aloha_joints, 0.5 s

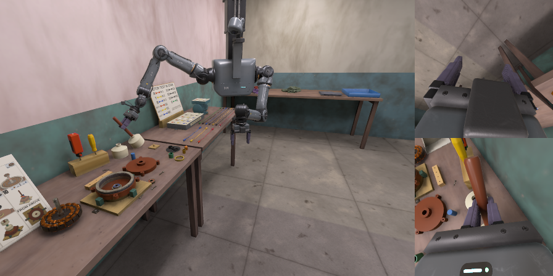R joints -20 126 -60 99 16 -19 -27, 324 -809 975, 51 -55 -66, -73 -68 0, 20. L joints 24 -10 -41 89 21 -115 26, 462 -44 874, 0 0 -100, 7 -100 0, 94. Torso joints 415. Base. Camera 1576 -337 1374, -92 7 -38, 8 100 -3
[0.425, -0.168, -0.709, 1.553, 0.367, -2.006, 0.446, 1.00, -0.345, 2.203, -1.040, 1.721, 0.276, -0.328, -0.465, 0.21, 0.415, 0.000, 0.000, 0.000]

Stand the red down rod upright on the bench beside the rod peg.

[0.426, -0.168, -0.710, 1.553, 0.367, -2.006, 0.446, 1.00, -0.304, 2.159, -1.192, 1.879, 0.603, -0.652, -0.693, 0.00, 0.415, 0.000, 0.000, 0.000]
